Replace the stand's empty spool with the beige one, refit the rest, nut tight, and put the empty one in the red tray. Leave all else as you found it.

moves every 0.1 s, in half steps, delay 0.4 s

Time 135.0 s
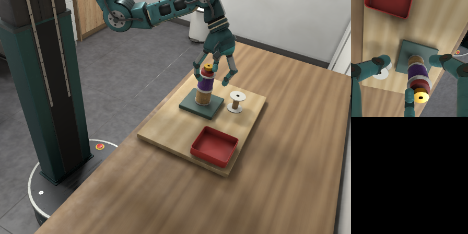C540 R539632456500600500426500567073t500456653i539522652m460523652e464595476

R483504543m490506502
R497504544m487508503
R512506537m484509503
R526504525m483510503
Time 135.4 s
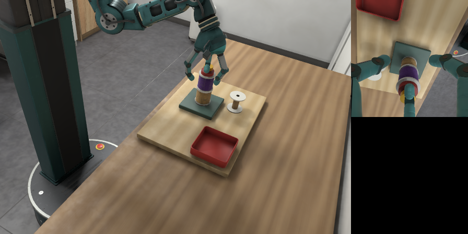C540 R532631457501600500426501567064t500456653i539522652m472516650e458597477

R534502506m489507501
R535500490m498501500
R531500476m504498499
R524498469m506497499
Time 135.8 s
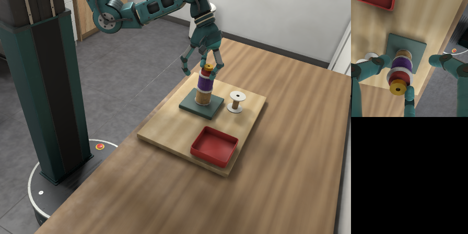C540 R531632464500600500425500566072t500455653i539522652m461522653e456598479

R514498465m507496499
R504500466m509495499
R488502469m511494499
R477502475m510494499
